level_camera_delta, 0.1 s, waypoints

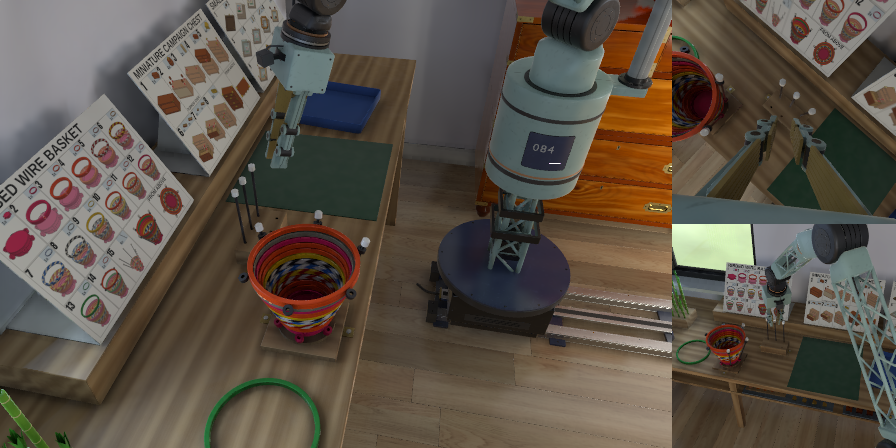R -121 606 915, -27 96 -10, -38 -1 92, 26. Base. Camera 859, 0 66 75, 100 0 0

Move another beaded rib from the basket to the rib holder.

R556499449501503502500 B500500500
